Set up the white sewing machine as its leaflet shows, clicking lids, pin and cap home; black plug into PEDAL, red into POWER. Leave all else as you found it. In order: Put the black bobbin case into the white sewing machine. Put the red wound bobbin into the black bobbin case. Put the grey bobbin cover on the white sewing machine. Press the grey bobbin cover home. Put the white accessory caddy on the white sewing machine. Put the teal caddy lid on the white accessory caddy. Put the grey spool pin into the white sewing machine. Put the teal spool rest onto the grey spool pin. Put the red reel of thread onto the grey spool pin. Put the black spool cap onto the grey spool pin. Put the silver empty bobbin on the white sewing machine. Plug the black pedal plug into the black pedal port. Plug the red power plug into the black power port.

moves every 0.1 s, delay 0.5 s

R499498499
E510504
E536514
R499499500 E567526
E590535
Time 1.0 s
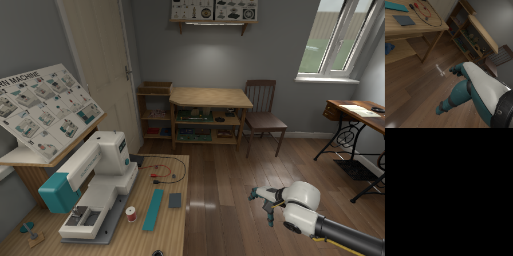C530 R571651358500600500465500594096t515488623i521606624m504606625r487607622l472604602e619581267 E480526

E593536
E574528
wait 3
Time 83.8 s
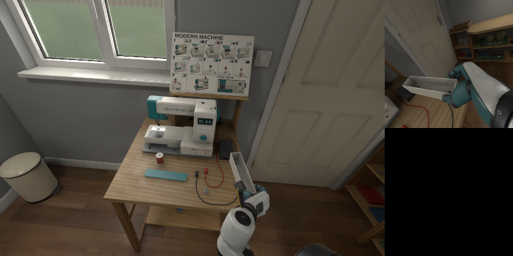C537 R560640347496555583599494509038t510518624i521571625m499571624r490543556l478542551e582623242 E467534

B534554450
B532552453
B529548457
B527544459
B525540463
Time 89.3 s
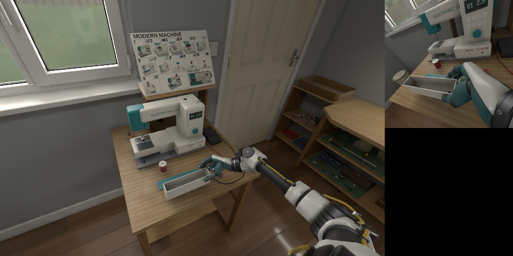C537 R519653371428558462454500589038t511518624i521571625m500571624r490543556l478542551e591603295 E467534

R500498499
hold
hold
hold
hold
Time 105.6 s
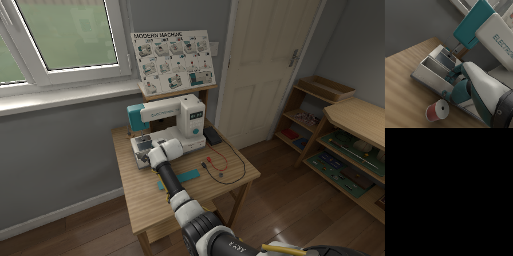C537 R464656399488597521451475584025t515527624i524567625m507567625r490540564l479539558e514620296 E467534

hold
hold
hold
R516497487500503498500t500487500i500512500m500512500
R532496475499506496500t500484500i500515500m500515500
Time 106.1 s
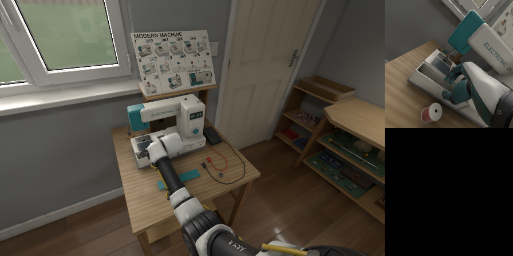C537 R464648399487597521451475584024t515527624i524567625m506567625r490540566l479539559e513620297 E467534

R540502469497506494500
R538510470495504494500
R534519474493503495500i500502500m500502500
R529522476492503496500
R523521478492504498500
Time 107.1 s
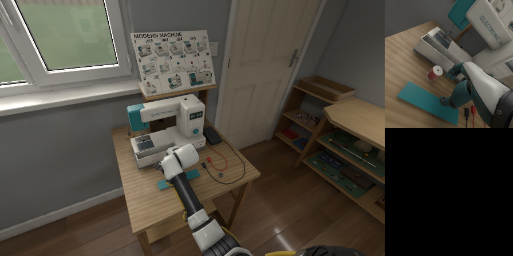C537 R487655382499599512458489590055t515511624i524582625m506582625r490540566l479539559e527630285 E467534

hold
hold
hold
hold
hold
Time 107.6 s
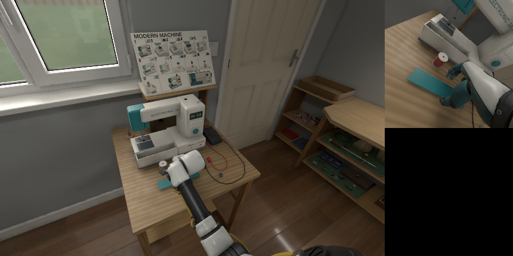C537 R491661376499600503461497592056t515511624i524582625m506582625r490540566l479539559e533632282 E467534

R499505498
R499512498
R500514498
R500510499
R500507499
R499505499
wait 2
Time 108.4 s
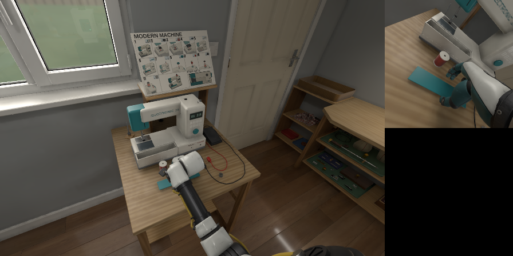C537 R491664376499600502461497592056t515511624i524582625m506582625r490540566l479539559e533632281 E467534

hold
hold
Rt501500500
hold
hold
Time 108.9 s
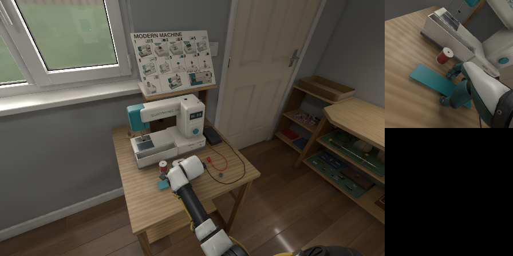C537 R491668376499600502461497592055t515511624i524582625m506582625r490540566l479539559e532632281 E467534

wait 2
Rt501505500i500495500m500495500
Rt500505500
Ri500495500m500495500
Rt500505500i500495500m500495500
Ri500495500m500495500
Rt500504500i500495500m500495500
Rt500499500i500495500m500498500
R500498499t500502500i500499500
Rt500503500r500500498l500500499
Rt500505500i500499500m500499500r500500497l500500498
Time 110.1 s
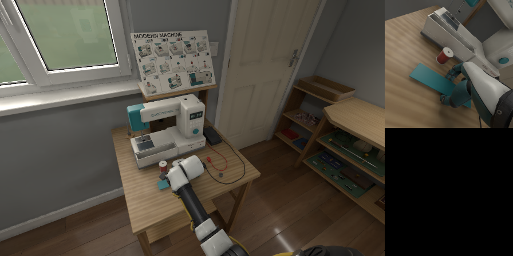C537 R491668376499600502461498592046t515515624i524576625m506576625r490540566l479539559e532632281 E467534

R500499499
R500499499m500498500r500501498l501500498
hold
hold
R496480502500500501500
R492461506501501502500
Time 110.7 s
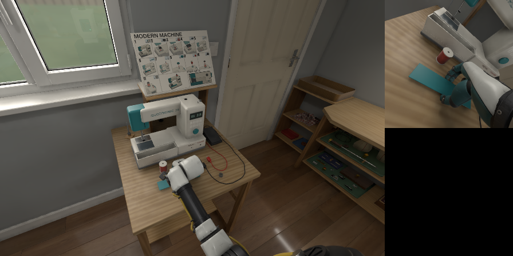C537 R491668376499600502461497592042t515516625i524573626m506574625r490540564l478539558e533632281 E467534

R485453513502501502500
R479458517503501502500
R472465522505500503500
R467473525507499503500
R467482526507499503500
R470487525506499503500
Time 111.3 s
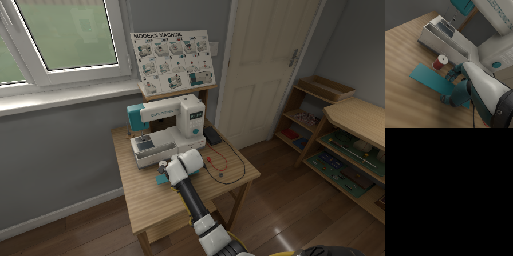C537 R489658378497600503462496592042t515516625i524573626m506573626r490541563l479539557e531631283 E467534

R474491523505498501500
R479495520505497500500
R484497515504497500500
R489498510503498500500
R494497505
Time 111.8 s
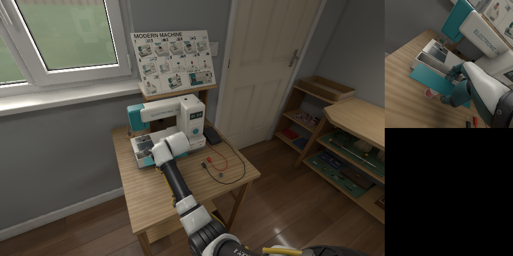C537 R474645391492599512462486591042t515516625i524573626m506573626r490541563l479539557e518624292 E467534

R497498501
hold
hold
hold
hold
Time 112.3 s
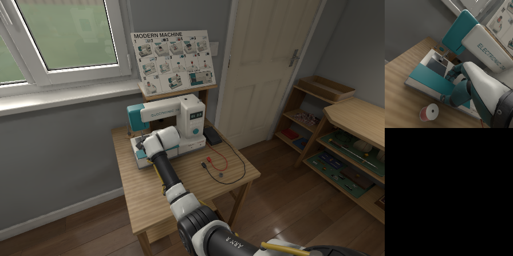C537 R465643400491598518458480589042t515516625i524573626m506573626r490541563l479539557e511617299 E467534

hold
R497500504501500499500
R494501508
R493502509502500499500
R495503507502501499500
R497504504501501499500t501504499i499498499m500498499r500500499
R498505501
R499505499
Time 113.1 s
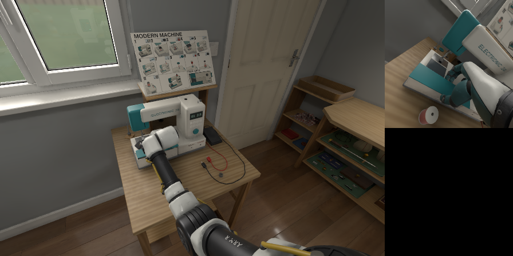C537 R464644402492598519458480589042t515516625i524573626m506573626r490541563l479539557e510617299 E467534

R500504498
R500503498
R500502498
hold
hold
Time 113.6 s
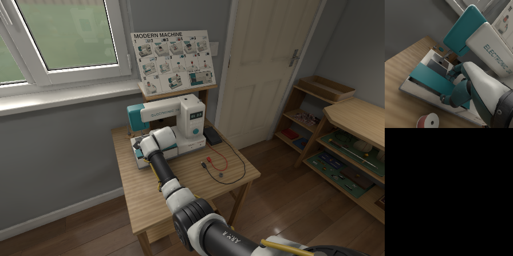C537 R462647405493598520459479589042t515516624i523573625m506573625r490541562l479539556e508614302 E467534

R500498499
hold
hold
Rt500503500
Rt500501500i500499500m500499500
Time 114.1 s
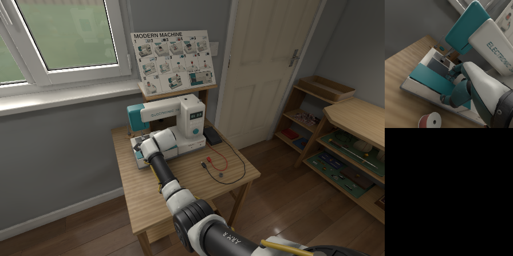C537 R462649405493598520459479589042t515516624i523573625m506573625r490541562l479539556e508614301 E467534

Rt500499500i500501500m500501500
Rt500497500i500504500m500504500
Rt500495500i500506500m500506500
Rt500495500i500507500m500507500r500500502l500500501
Rt500499500l500500502
hold
R500497498r500500502l500500502
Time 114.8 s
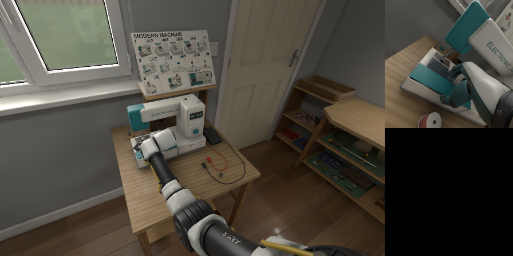C537 R462649405493598520459479589043t515515624i523573625m506573625r490541562l479539556e508614301 E467534

R501491497
R502485495498499499500r500500502
R504485491493498497500
R507489487489498496500
R509492485488497496500
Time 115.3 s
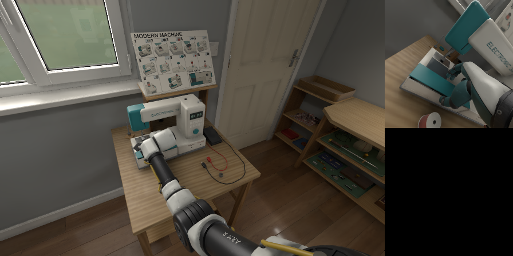C537 R462649405493598520459479589055t515511624i523581625m507581625r490541564l479539558e508614301 E467534

R509493485488497496500
R506495490492498497500
hold
hold
hold
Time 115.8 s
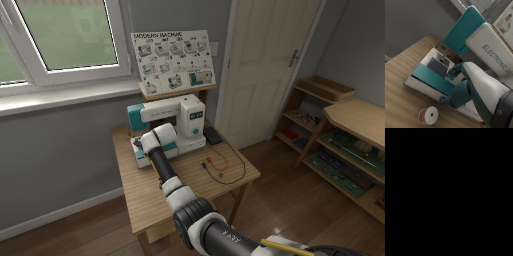C537 R464644401496599512457488589054t515512624i523581625m507581625r490541566l479539559e508613302 E467534

R499502498
R499506498
R499508498
R500505498
R500502498
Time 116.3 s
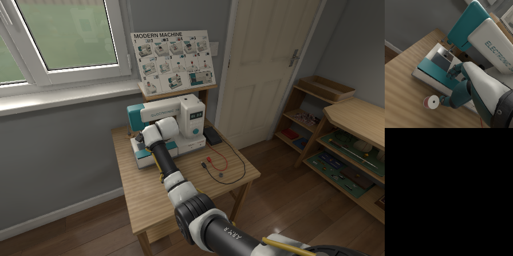C537 R467643397500600500454500589054t515512624i523581625m507581625r490541566l479539559e508612304 E467534

hold
hold
R500500499
R500502499
R500503499
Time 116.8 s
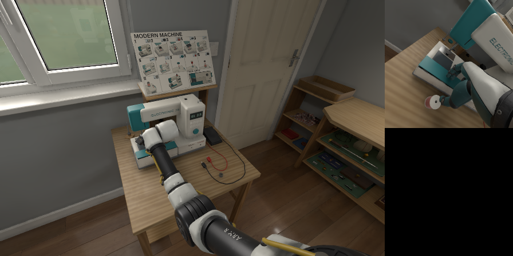C537 R467646397500600500454500589054t515512624i523581625m507581625r490541566l479539559e509613304 E467534

R500503499
R500504498
R500506498
R500508498i501501500
R500510498
R501511497m500502501
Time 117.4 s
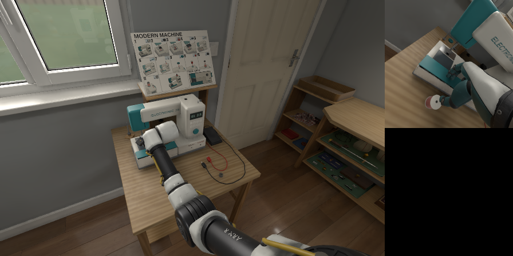C537 R466647397500600500454500589054t515512624i523581625m507581625r490541566l479539559e509613304 E467534

R501513497i501503501
Rm499503501
R500513497i501504501m499504501
R500512497
R500510497i501505501m499505501
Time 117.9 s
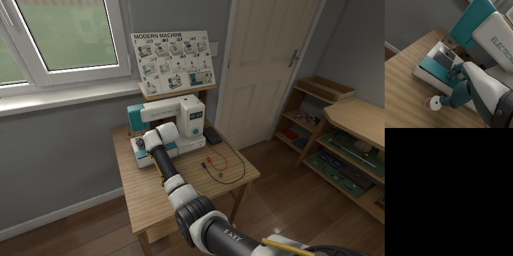C537 R466648398499600502454498589052t515512624i523579625m507579625r490541566l479539559e509613304 E467534

R500507497
R500505497i501505501m500504502
R500503498i501505501m500504502
R500501498
R500500498
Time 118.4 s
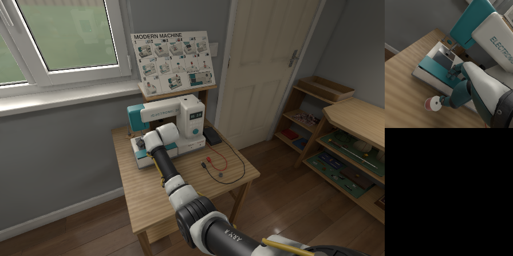C537 R466648399498600503454496589053t515512624i524579625m506580625r490541566l479539559e509613304 E467534

Ri500503500m501503501
Rm501502501
hold
Ri499500499
R499500498i499498499m500502500
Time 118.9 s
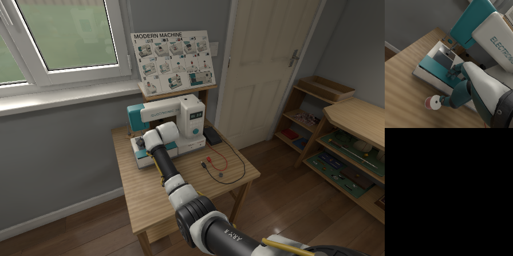C537 R466647397499600501454498589055t515512624i524583626m506582626r490541566l479539559e509613304 E467534

R499497498i500497499
R499494498
R499493498i500498500m500501500
Rm500498499
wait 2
R500493500m500499500
R499488500
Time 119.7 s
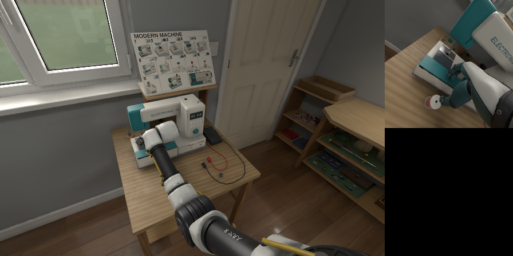C537 R467647397500600500454500589056t515512624i524582625m506584626r490541566l479539559e509613303 E467534

R499489500
hold
R500497499
hold
hold
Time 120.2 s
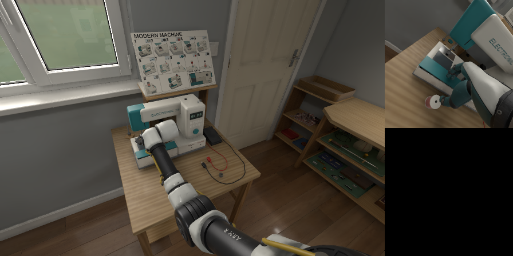C537 R466645397500600500454500589054t515512624i524581625m506582625r490541566l479539559e509612304 E467534

hold
R500503499
R500507499
R501508498
R500505499
R500502499
hold
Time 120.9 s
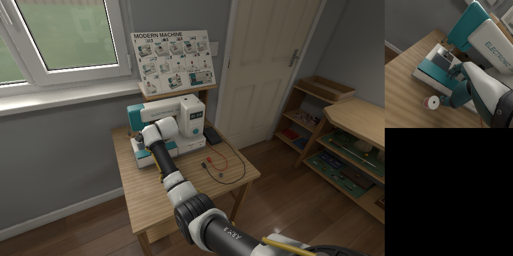C537 R466643397500600500454500589054t515512624i524581625m506581625r490541566l479539559e508612304 E467534

hold
R500499498
R500501498
R499503499
R499504499
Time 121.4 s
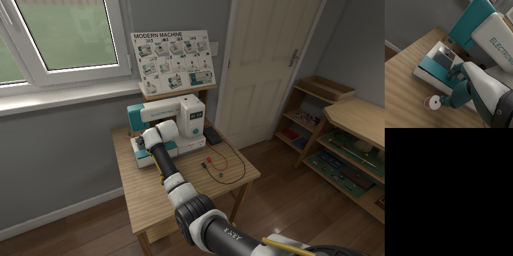C537 R467647397500600500454500589054t515512624i524581625m506581625r490541566l479539559e509612304 E467534

R500503498
R501503497
R501503496i500501501m500501501
R501503495i500501501
hold
hold
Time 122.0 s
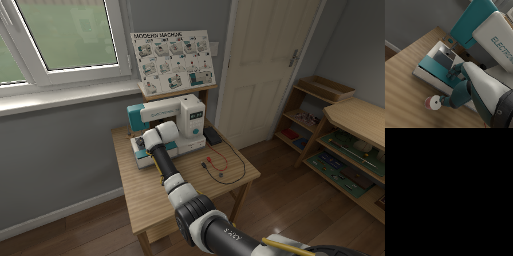C537 R466648398500600501454499589053t515512624i524580625m506580625r490541566l479539559e509613304 E467534

R500504497
R500506498
R500508497
R500510497
R500512497m501499500
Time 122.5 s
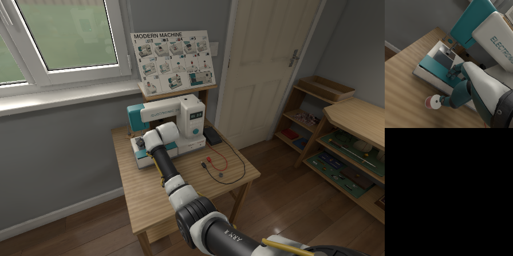C537 R467648397499600502454498589055t515512624i524582626m506582625r490541566l479539559e509613303 E467534

R501514497
R501515496
R501515496i501501500
hold
R500515496i500502500m500501501
R500514496
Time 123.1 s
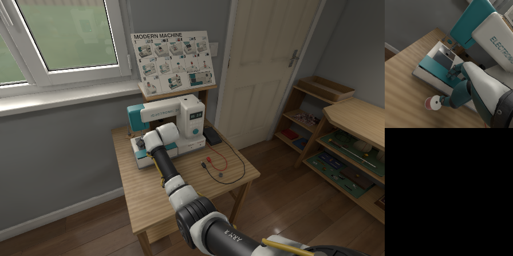C537 R466648398498600503454497589054t515512624i523580625m506581625r490541566l479539559e509614304 E467534

R500511495
R501509496
R501506496i500502501m500501502
R500504496
R500502497
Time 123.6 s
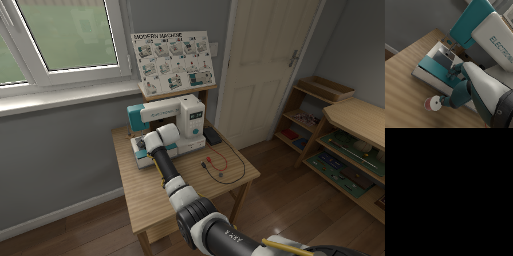C537 R466648398498600504454495589053t515512624i524580625m507580625r490541566l479539559e509614304 E467534

R500500497
R500498497
R500497497i500500499
Ri500499499
Ri500499500m500499500
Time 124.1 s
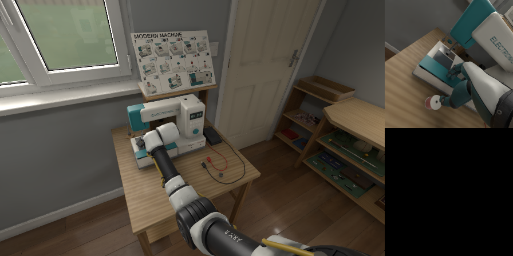C537 R467648397499600502454497589055t515512624i524582626m506582625r490541566l479539559e509614303 E467534

Rm500499499
hold
hold
R500494499
R500491499
R500492499
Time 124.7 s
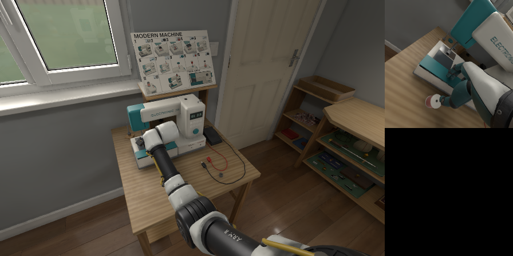C537 R467647396500600500454500589055t515512624i524582625m506582627r490541566l479539559e509613303 E467534

hold
hold
hold
R499494500
R499491501
R499492501
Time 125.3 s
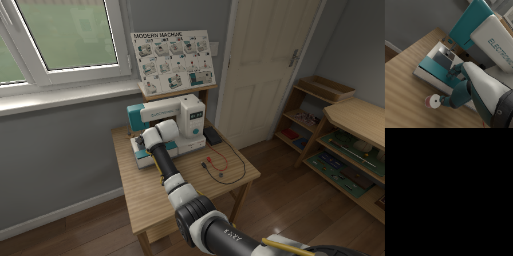C537 R467645396500600500454500589054t515512624i524581626m506581626r490541566l479539559e509613303 E467534

hold
hold
hold
R499502499
R499506499
R500507498
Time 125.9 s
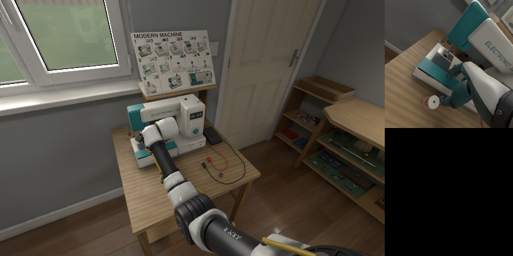C537 R467643397500600500454500589054t515512624i524581626m506581626r490541566l479539559e508612304 E467534

R500505499
R500502499
hold
hold
R500500498
R500502499
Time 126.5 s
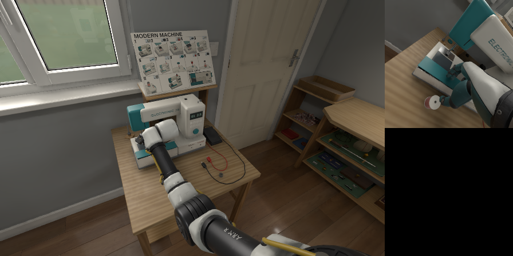C537 R466646397500600500454500589054t515512624i524581626m506581626r490541566l479539559e508612304 E467534

R499503499
R499503499
R500503498
R501503497
R502503496
R502503496
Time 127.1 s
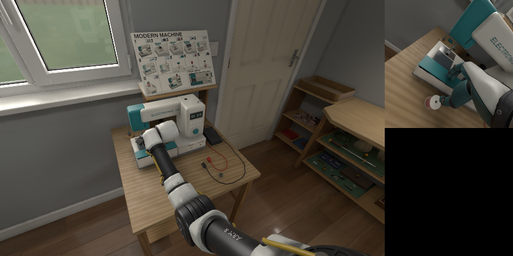C537 R467647397500600500454500589054t515512624i524581626m506581626r490541566l479539559e509613304 E467534

hold
hold
R501504497
R501506497
R501508497i500499499m500499500
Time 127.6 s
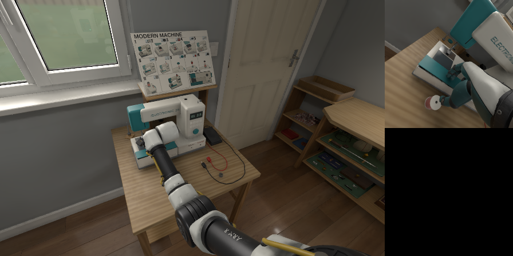C537 R466648397499600501454499589054t515512624i524582626m506582625r490541566l479539559e509613304 E467534

R501510497
R501511497
R501513497i500499500
R501514496i500499501
R501516496
Rm500501502
